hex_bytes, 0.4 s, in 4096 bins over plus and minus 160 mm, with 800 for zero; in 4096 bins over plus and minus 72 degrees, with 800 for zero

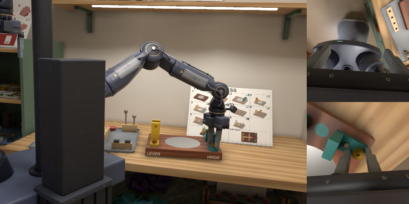R 270 367 1149, -2 100 -1, 51 0 -86, 31. L -529 32 1021, 0 100 0, 61 0 79, 110. Base. Camera 436, 1 17 98, 100 -4 0

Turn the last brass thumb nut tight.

8007FC8028028022F7B8A800800800800800800000800800800
